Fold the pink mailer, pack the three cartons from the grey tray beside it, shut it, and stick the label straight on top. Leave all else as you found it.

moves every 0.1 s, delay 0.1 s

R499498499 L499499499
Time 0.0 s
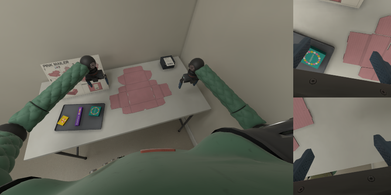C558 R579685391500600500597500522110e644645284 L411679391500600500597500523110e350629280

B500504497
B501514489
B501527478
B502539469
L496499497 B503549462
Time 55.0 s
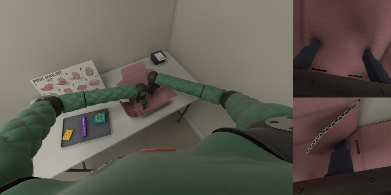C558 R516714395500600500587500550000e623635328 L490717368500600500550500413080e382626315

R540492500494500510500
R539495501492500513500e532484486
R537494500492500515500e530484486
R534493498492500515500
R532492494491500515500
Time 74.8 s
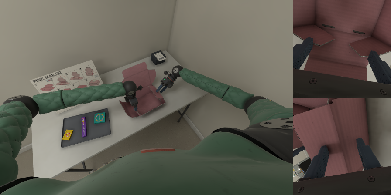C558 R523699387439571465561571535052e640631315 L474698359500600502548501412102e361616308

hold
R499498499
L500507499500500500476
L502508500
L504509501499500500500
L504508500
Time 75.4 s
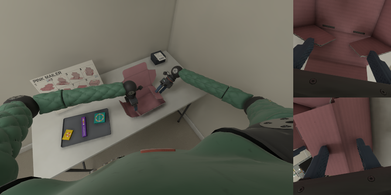C558 R523698387439571465561571535052e640631315 L475699359499600501547501412076e363616309

hold
hold
hold
L502509499499500499475
L504511500498500499500
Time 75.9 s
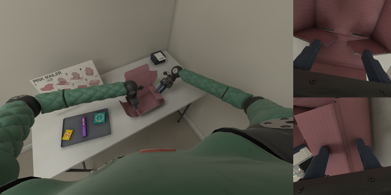C558 R523698387439571465561571535052e640631315 L476699359500600501547501412070e363617309

L504511500
hold
hold
hold
hold
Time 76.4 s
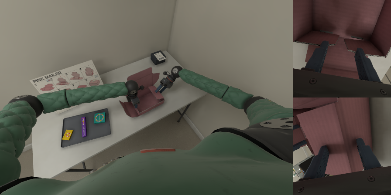C558 R523698387439571465561571535052e640631315 L477700360500600499547499412050e364617310

L501509499498498499481
L503512500497497498500
L502512499
hold
L500506498499500499500
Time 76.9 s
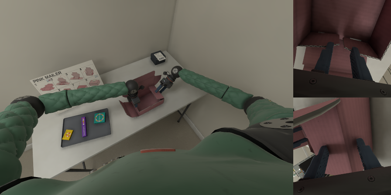C558 R523698387439571465561571535052e640631315 L478702360502600497549496413030e365619310

hold
hold
hold
hold
R498501498504500494500
R496502498507500487500
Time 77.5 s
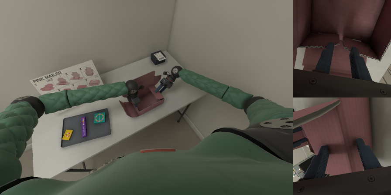C558 R522699387443575467565566538052e640630316 L478702360502600496549496413030e365619309

R495503498509500484500
R495504498510500484500
R498505497511500486500
R499505497512500488500
R500505496515501490500
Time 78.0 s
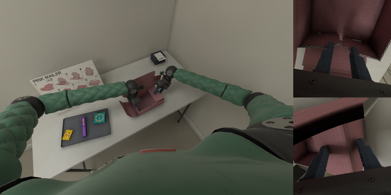C558 R522701386464592484579539548052e640627320 L478702360503600496549496413030e366619309

R500506495516501491500
R502507495516502492500
R502506496516502493500
R502507496517502494500
R502508497518503496500
